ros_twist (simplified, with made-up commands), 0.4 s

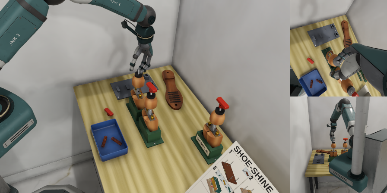R 552 -238 1042, -56 18 -81, 77 -26 -58, 43, tips 15 17 125, 21 75 125, 5 75 125. Base. Camera -188 -633 1687, 65 31 -69, 46 -89 4

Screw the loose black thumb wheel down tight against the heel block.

twist: {linear: {x: 0.018, y: 0.010, z: 0.000}, angular: {x: 0.01, y: 0.00, z: -2.13}}
gripper: {position: 0.059}
thumb: {thumb_x: 0.000, thumb_y: 0.000, thumb_z: 0.000}
index: {index_x: 0.000, index_y: 0.002, index_z: 0.002}
middle: {middle_x: 0.000, middle_y: 0.000, middle_z: 0.000}
cmd_vel: {linear: {x: 0.000, y: 0.000}, angular: {z: 0.000}}
